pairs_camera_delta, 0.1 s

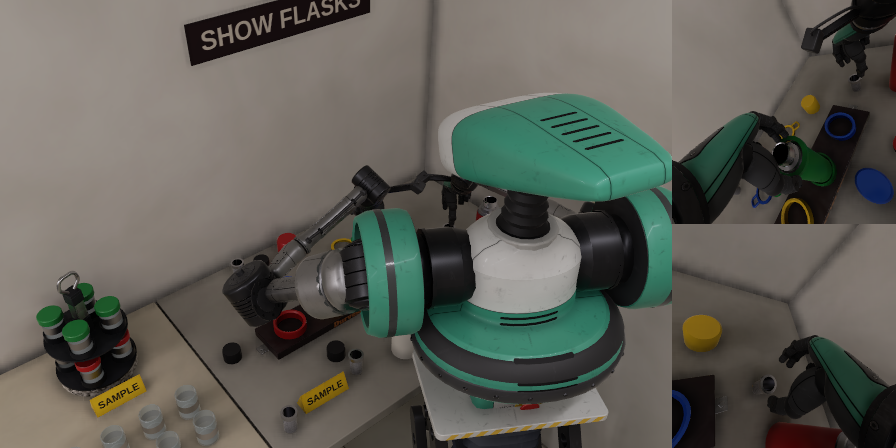R 302 -29 1725, 4 80 60, 2 -60 80, 54, tips 15 12 124, 24 81 125, 6 81 125, -10 40 66, -21 39 60. L 86 8 1532, 4 79 62, 7 61 -79, 61, tips 15 -7 124, 23 -83 126, 6 -83 125, -10 -43 56, -22 -42 51. Base. Camera 1116, -3 -80 -60

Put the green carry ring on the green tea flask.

R: position x=+0 y=+0 z=+0 grip=+1 thumb thumb_x=+0 thumb_y=+0 thumb_z=+0 index index_x=+0 index_y=-1 index_z=+0 middle middle_x=+0 middle_y=+0 middle_z=+0 ring ring_x=+0 ring_y=+0 ring_z=+0 little little_x=+0 little_y=+0 little_z=-1 | L: position x=+0 y=+7 z=+4 rotation rx=+0.1 ry=+0.0 rz=+0.0 grip=-15 thumb thumb_x=+0 thumb_y=-13 thumb_z=-1 index index_x=+0 index_y=+5 index_z=+0 middle middle_x=+0 middle_y=+6 middle_z=+0 ring ring_x=+0 ring_y=+1 ring_z=+0 little little_x=+1 little_y=+0 little_z=+0 | base forward=+0 left=+0 turn_left=+0.0
